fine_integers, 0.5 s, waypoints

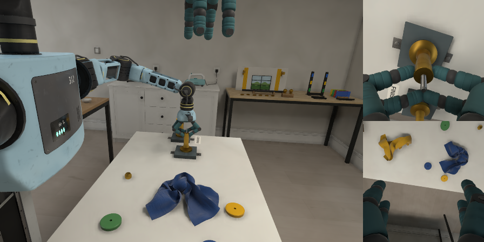R 396 -112 502, 0 0 -100, 0 100 0, 112, tips 19 -66 131, 19 66 131, -19 66 131, -19 -66 131. L 436 463 79, 0 0 -100, -100 -10 0, 17, tips 19 16 109, 19 -17 109, -19 -7 105, -19 7 104. Base. Camera 331 -474 475, 8 94 -32, 100 -8 3
39572,-11186,50178,-9,-31398,23,11170,1859,-6584,13116,1857,6569,13122,-1857,6569,13122,-1857,-6568,13122,43580,46277,7877,23231,-21062,-12,1678,1859,1625,10921,1857,-1673,10901,-1857,-730,10454,-1857,697,10439,0,0,0

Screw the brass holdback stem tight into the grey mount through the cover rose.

39562,-11162,50192,-16,-31403,19,11170,1859,-6583,13116,1857,6567,13122,-1857,6567,13122,-1857,-6567,13123,43789,46300,7882,22279,-22073,-28,92,1859,914,10503,1857,-560,10182,-1857,-754,10428,-1857,655,10319,38,-30,-1
